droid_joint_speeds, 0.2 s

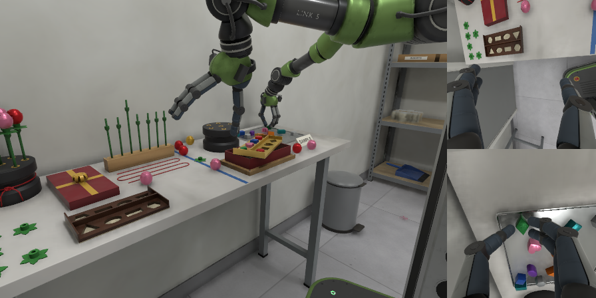R joints 23 23 40 10 -26 165, 569 -423 31, -4 1 -100, -96 28 4, 20, tips 0 -19 145, 12 18 146, -12 18 146. L joints 29 -14 116 20 -109 33, 390 351 211, 38 23 -90, -41 -83 -39, 126, tips 0 75 145, 12 -74 147, -12 -74 147. Torso joints 837. Base. Camera 63 819 334, 50 -81 -31, -85 -52 -1

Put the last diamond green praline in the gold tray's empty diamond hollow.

[0.00, 0.05, -0.14, 0.05, 0.09, -0.05, 0.86, 0.000, 0.000, 0.000, 0.000, -0.007, -0.002, 0.000, -0.007, -0.002, 0.00, 0.00, 0.00, 0.00, 0.00, 0.00, 0.00, 0.000, 0.000, 0.000, 0.000, 0.000, 0.000, 0.000, 0.000, 0.000, 0.000, 0.000, 0.000, 0.00]
